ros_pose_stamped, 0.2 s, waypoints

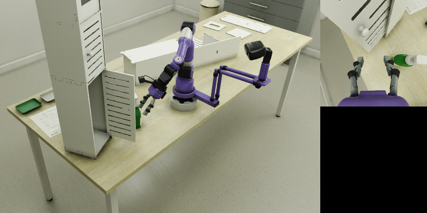R 348 46 172, 58 -21 -78, -43 -90 -8, 52. Camera 1178 879 1043, -61 -54 -59, -68 74 2
pose: {position: {x: 0.3481, y: 0.0460, z: 0.1725}, orientation: {x: 0.918, y: -0.223, z: 0.326, w: 0.037}}
gripper: {position: 0.0517}

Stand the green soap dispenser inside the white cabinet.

pose: {position: {x: 0.3316, y: 0.0388, z: 0.1671}, orientation: {x: 0.887, y: -0.266, z: 0.368, w: 0.081}}
